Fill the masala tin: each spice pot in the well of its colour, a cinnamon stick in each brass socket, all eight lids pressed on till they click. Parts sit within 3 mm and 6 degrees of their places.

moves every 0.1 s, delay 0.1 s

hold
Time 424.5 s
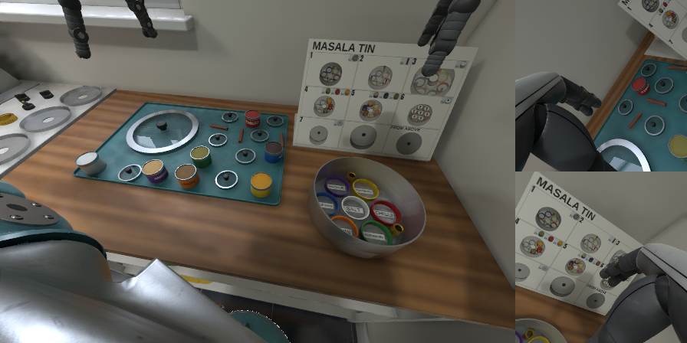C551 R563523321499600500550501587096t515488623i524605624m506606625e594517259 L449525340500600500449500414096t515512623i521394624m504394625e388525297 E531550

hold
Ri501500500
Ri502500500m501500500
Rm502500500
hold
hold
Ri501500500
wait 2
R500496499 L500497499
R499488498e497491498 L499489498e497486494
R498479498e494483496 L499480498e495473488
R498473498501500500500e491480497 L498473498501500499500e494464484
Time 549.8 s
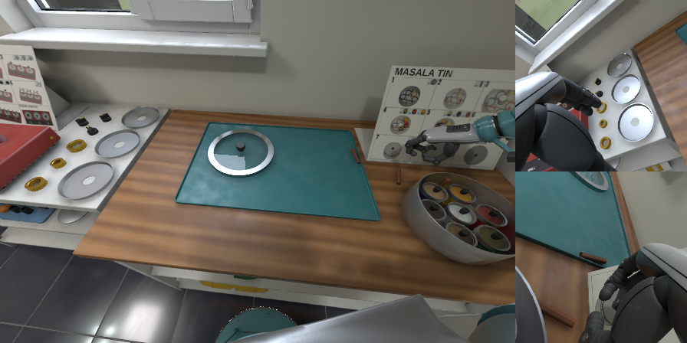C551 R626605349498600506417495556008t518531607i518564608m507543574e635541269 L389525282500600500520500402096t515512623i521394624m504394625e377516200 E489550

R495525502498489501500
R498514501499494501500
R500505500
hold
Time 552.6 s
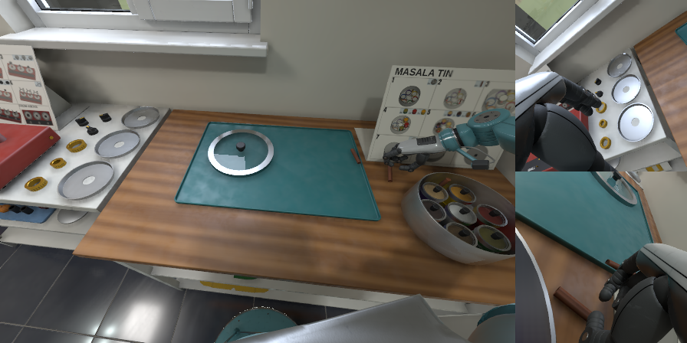C551 R619617352495600502409495541007t518531606i518563608m507543574e630547279 L389525282500600500520500402096t515512623i521394624m504394625e377516200 E489550

R500500500500500500500
R500500500
hold
hold
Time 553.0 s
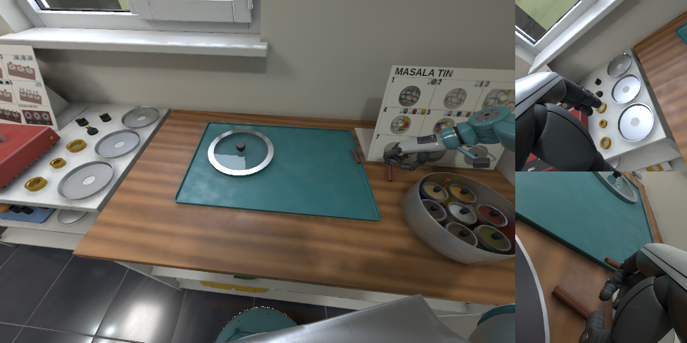C551 R619617352496600502409495542008t518531606i518563608m507543574e630546279 L389525282500600500520500402096t515512623i521394624m504394625e377516200 E489550

R494504490500499500500
R489510481500498500500
R489515479500498500500
R491519484
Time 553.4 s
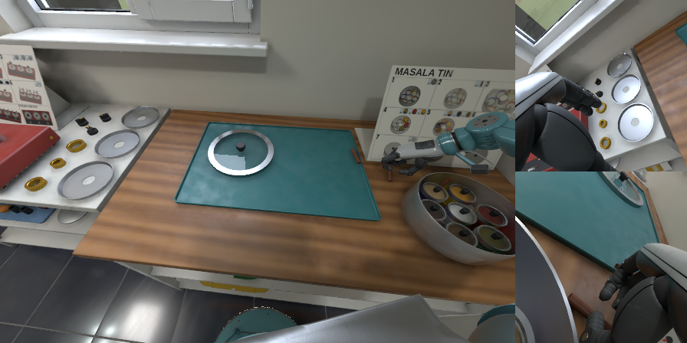C551 R616620347496600502408496540008t518531606i518563608m507543574e632546276 L389525282500600500520500402096t515512623i521394624m504394625e377516200 E489550

R495518491
R498515496
hold
R500505500t500502501i500497500
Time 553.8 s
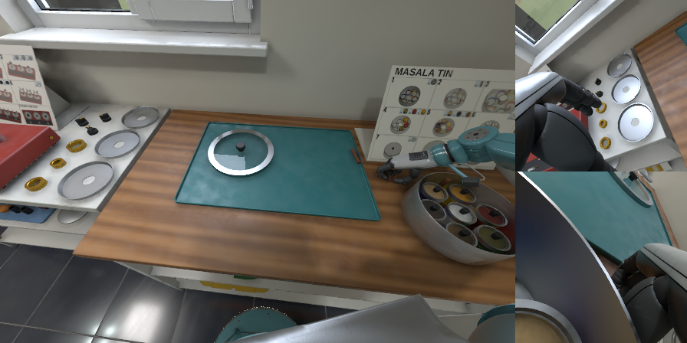C550 R614625344496600502408495540007t518531605i518563607m507543574e633547274 L389525282500600500520500402096t515512623i521394624m504394625e377516200 E489550

Rt500504501i500496501
Ri500496501
Ri500496501
Rt500502501i500496501
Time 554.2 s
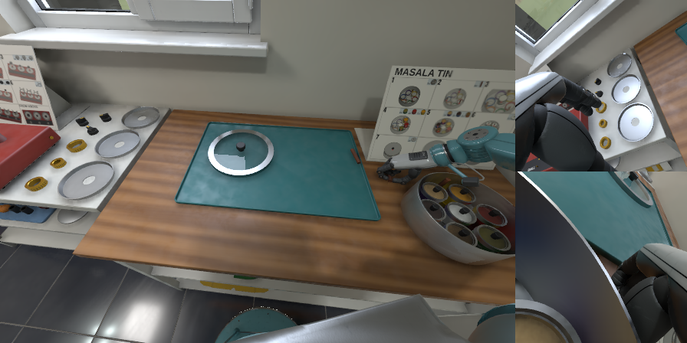C550 R614625344496600502408495540003t517534606i518560607m507543574e633547274 L389525282500600500520500402096t515512623i521394624m504394625e377516200 E489550

Rt500499501i500500501
Rt500499499i500499499
Rt500500499i500498499m500500497
hold
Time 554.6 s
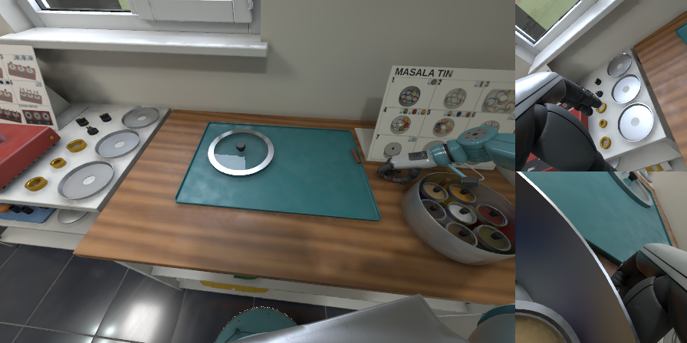C550 R614625344496600502408495540002t517534605i518559607m507543574e633547274 L389525282500600500520500402096t515512623i521394624m504394625e377516200 E489550

R501504499t500502500i500497500m500500497
R501503499m500500497
R501501499
R501497499m500500497
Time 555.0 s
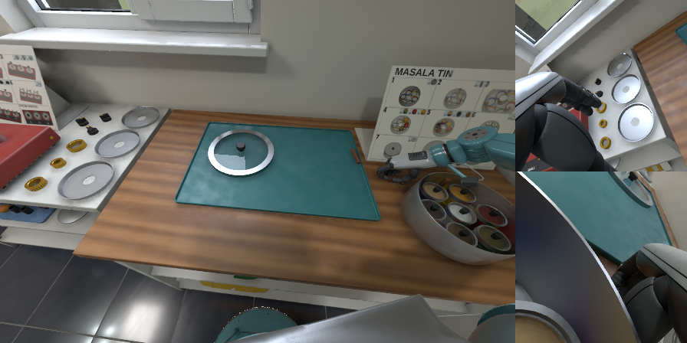C550 R614625344495600502408495540001t517535605i518558607m507544570e633547274 L389525282500600500520500402096t515512623i521394624m504394625e377516200 E489550

R501490499
R500483500t501503500i501497499m500500497
R500480500
R500484500
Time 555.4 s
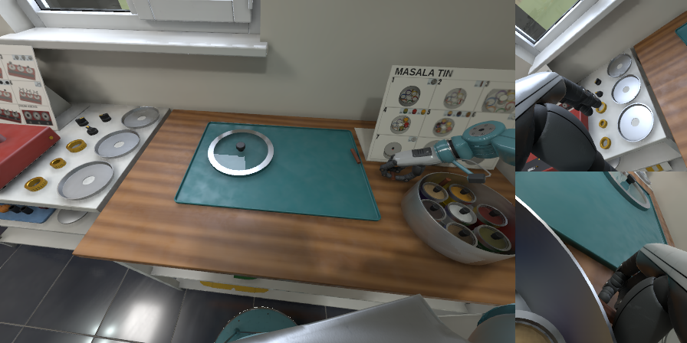C551 R614621344496600502408495539001t518535606i519558608m507544567e633546273 L389525282500600500520500402096t515512623i521394624m504394625e377516200 E489550

Rt500503499i500496499m500501498
hold
hold
R499486500498502501500
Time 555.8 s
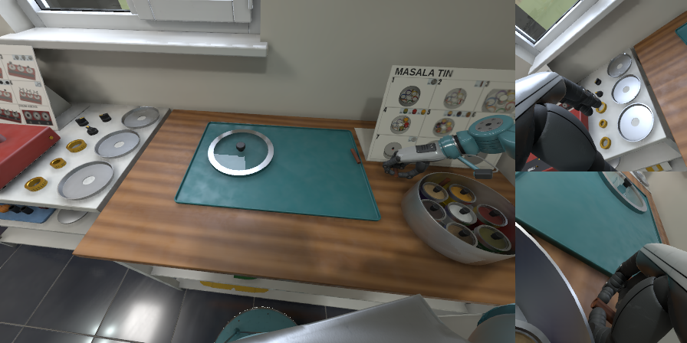C551 R614618343496600502408495539001t518535606i518557608m507544564e634544271 L389525282500600500520500402096t515512623i521394624m504394625e377516200 E489550

R497473498496505502500
R492465494495507502500
R486466488494508503500
R478473481494509504500
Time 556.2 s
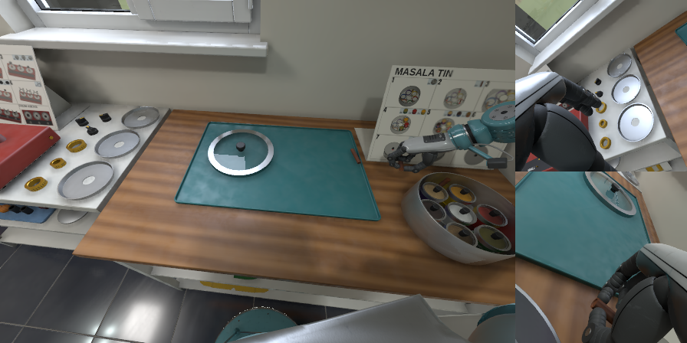C551 R612607342493600497411496546001t517535606i518557608m507545564e636542268 L389525282500600500520500402096t515512623i521394624m504394625e377516200 E489550

R471483474494510504500
R468493467493511504500
R468500461493512506500
R474505454492513507500
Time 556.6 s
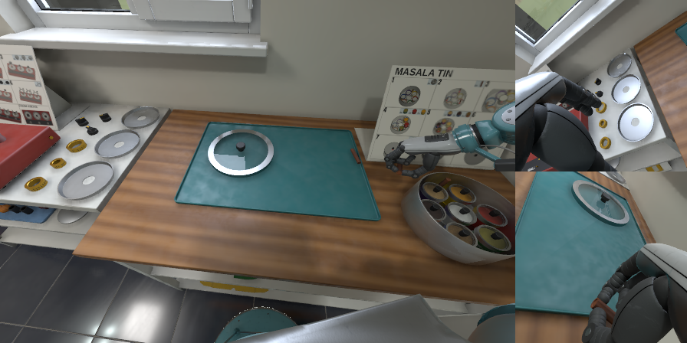C551 R600601330487599489420496559001t517535606i518557608m507545564e639539257 L389525282500600500520500402096t515512623i521394624m504394625e377516200 E489550

R481506449492513507500e504493454
R488507447492513508500
R493507446493514509500
R498509445493514509500
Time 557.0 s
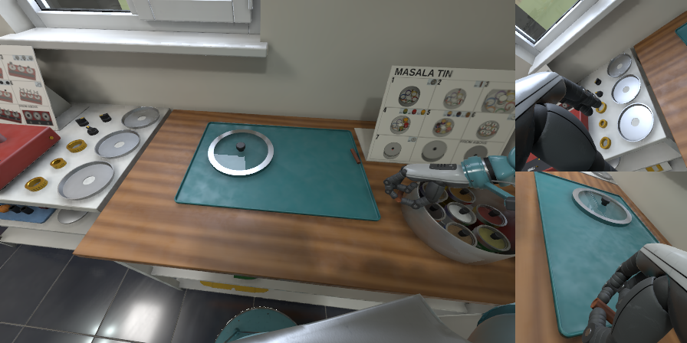C551 R592603309474595482433496574001t517535606i518557608m507545564e640536239 L389525282500600500520500402096t515512623i521394624m504394625e377516200 E489550

R501509447493514509500
R505510455494512508500
R509510466495510507500
R516507484497507505500
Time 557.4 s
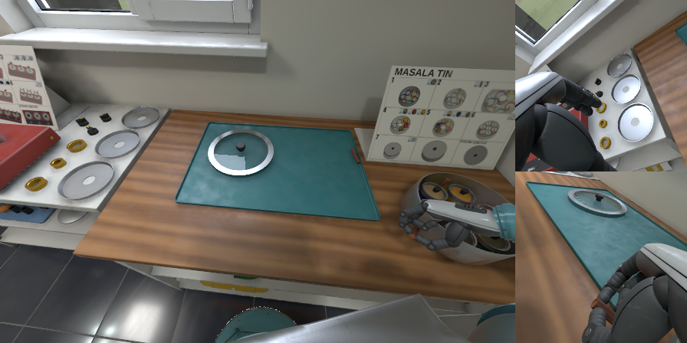C550 R592607288460590481449495586001t517535606i518557608m507545564e637532218 L389525282500600500520500402096t515512623i521394624m504394625e377516200 E489550

R520502499498504502500
R517492506500501499500
R512483506501500497500
R512478506503500494500
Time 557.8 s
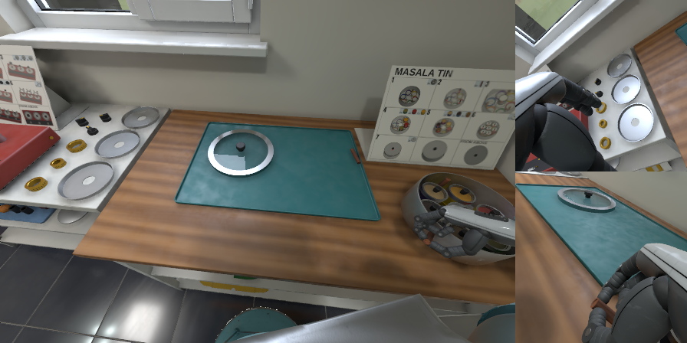C551 R599606287457588482454495588001t517535606i518557608m507545564e635533213 L389525282500600500520500402096t515512623i521394624m504394625e377516200 E489550

R515479508504500493500
R520482512505500492500
R524485514504501491500
R527488515504500491500
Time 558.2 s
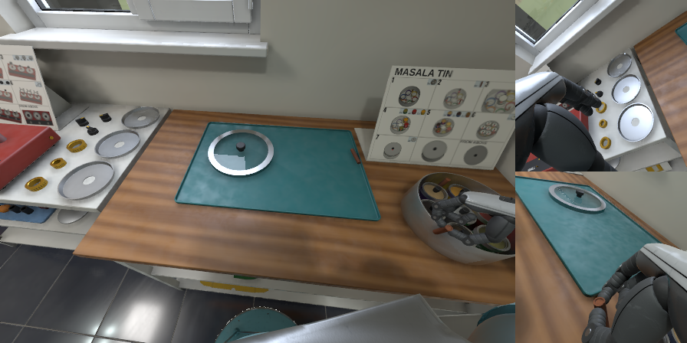C551 R606598291467593487453495588001t517535606i518557608m507545564e634530211 L389525282500600500520500402096t515512623i521394624m504394625e377516200 E489550

R527489515504500492500
R520483511504500494500
R512479507504499496500
R505492507505498495500
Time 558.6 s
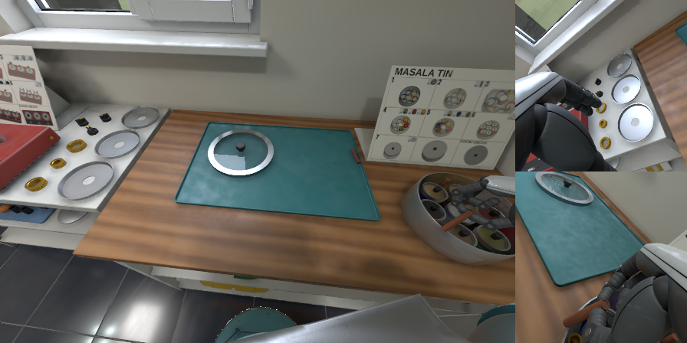C551 R616592297476597493453495588001t517535606i518557608m507545564e634528213 L389525282500600500520500402096t515512623i521394624m504394625e377516200 E489550

R501510509506497493500
R498518505506497493500
R497515499506498494500
R497508497
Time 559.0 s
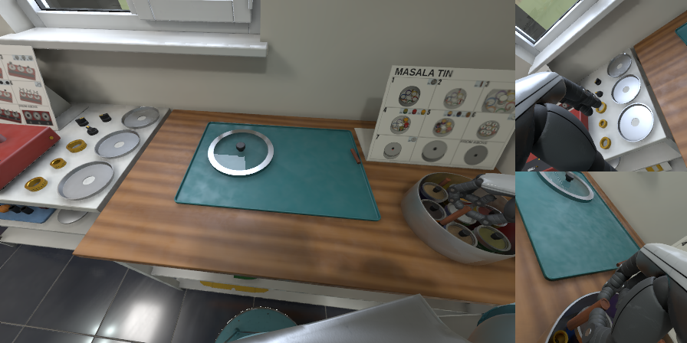C551 R617595299485599499449493586001t517535606i518557608m507545564e634529213 L389525282500600500520500402096t515512623i521394624m504394625e377516200 E489550

hold
hold
hold
hold
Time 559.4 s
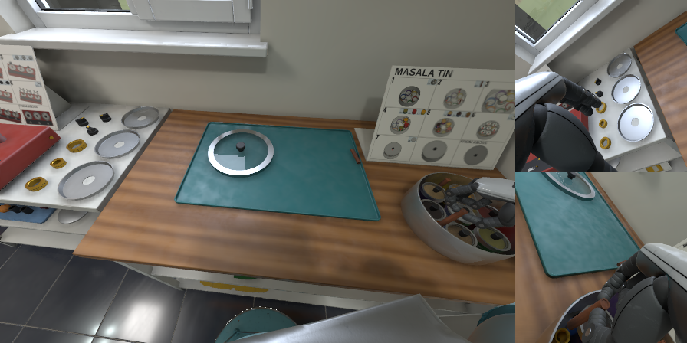C551 R617596299487599502449492585001t517535606i518557608m507545564e634529211 L389525282500600500520500402096t515512623i521394624m504394625e377516200 E489550

R500511500502500497500
R501522501503500494500
R501524501
R501519501501500498500
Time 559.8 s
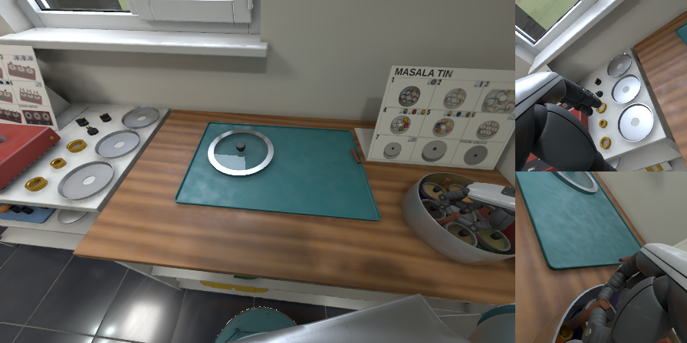C551 R617602299492600504448492585001t517535606i518557608m507545564e634530212 L389525282500600500520500402096t515512623i521394624m504394625e377516200 E489550

R500515500
R500514500
R500514500
R500513500
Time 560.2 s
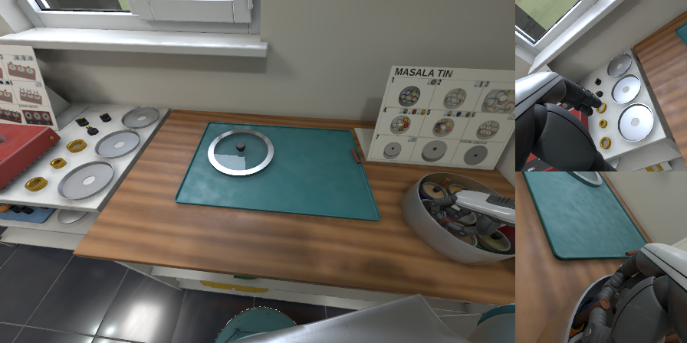C551 R617608299492600505448492585001t517535606i518557608m507545564e635531214 L389525282500600500520500402096t515512623i521394624m504394625e377516200 E489550

R500508500
hold
hold
R500501500t500502500i500498499
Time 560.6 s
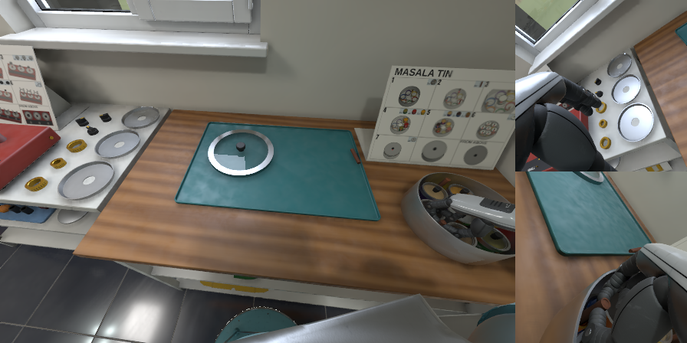C551 R617611299492600505448492585001t517535606i518557608m507545564e636533215 L389525282500600500520500402096t515512623i521394624m504394625e377516200 E489550

Rt500501500i500499500
Rt500499500i500501500
R500499500t500498500i500502500
R500489500t500497500i500503500
R500477500t501500500i500499500
R500469500t500495501i499506500m500500501
R500468502t499490500i498511499m500499505
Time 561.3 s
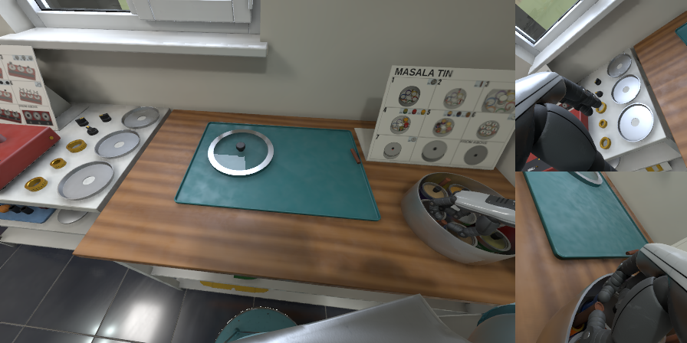C551 R617606299492600505448492585005t517532606i518559608m507545564e635531213 L389525282500600500520500402096t515512623i521394624m504394625e377516200 E489550

R497474512t499485501i498517499m500499507
R494481523500501500500t497484506i498518504m499499507
R490488537500503500500t497485512i498518512m499500505
R487493547500504500500t499484516i499518517
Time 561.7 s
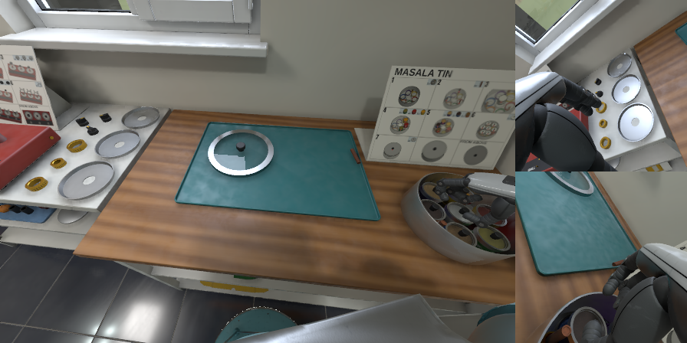C550 R616595304493600504449492585026t516519608i516575609m507543571e635527215 L389525282500600500520500402096t515512623i521394624m504394625e377516200 E489550

R486498552500505499500t503485512i500511512m500500502
R486500553501507499500t503490506
R485502552501508499500t501496501i500502501
R485503552501509499500t500499500
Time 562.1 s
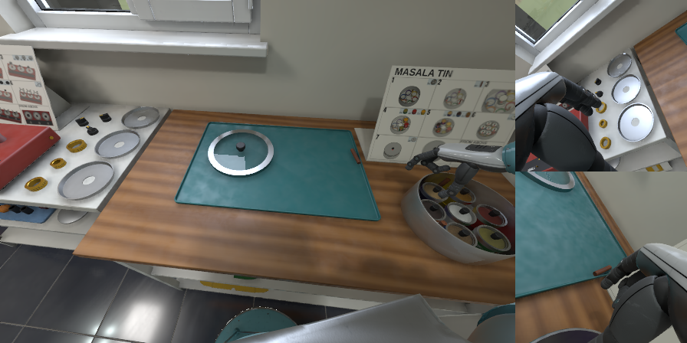C551 R610594324494600504455493589053t517500624i515592625m506543574e639527235 L389525282500600500520500402096t515512623i521394624m504394625e377516200 E489550

R485505552500511499500
R484507552500512498500t498499500
R483509551500513498500
R481512549501514498500
